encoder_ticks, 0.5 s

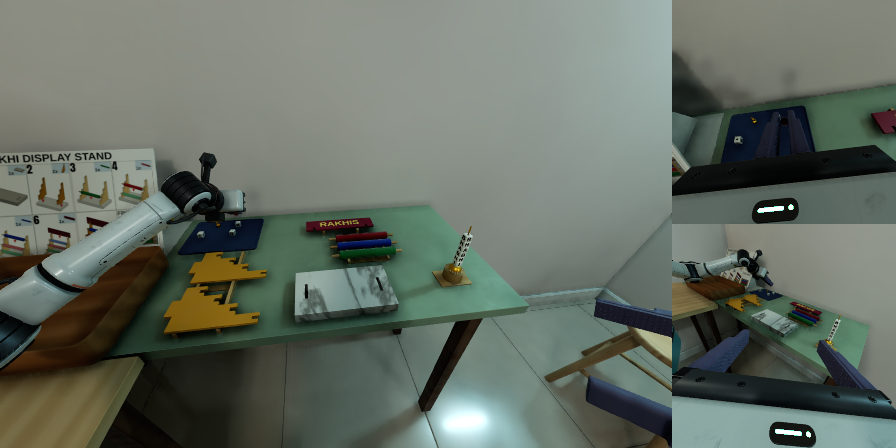R joints -10 43 44 136 -70 79 -26, 359 -233 184, 51 80 -33, 84 -55 -4, 128. L joints 50 56 -37 97 -150 72 48, 656 456 99, 75 30 -59, 36 -93 0, 14. Torso joints 220. Base. Head 14 33. Camera 157 22 430, 81 20 -54, 24 -97 0
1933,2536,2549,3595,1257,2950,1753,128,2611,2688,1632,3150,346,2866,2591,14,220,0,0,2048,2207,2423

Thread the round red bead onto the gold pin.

1933,2535,2549,3595,1257,2950,1753,128,2663,2615,1608,3262,376,2944,2563,9,220,0,0,2048,2206,2423
